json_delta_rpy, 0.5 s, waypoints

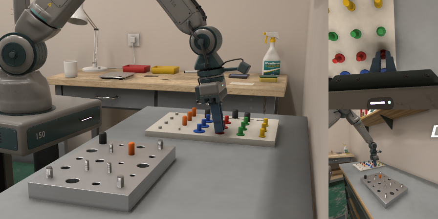R 592 135 33, 17 3 -98, 15 -99 0, 10. Camera 941 -878 315, -44 87 -22, 89 45 0

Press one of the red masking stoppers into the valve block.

{"arm": {"position": {"x": -21.0, "y": -47.9, "z": 60.6}, "grip": 0.00}}
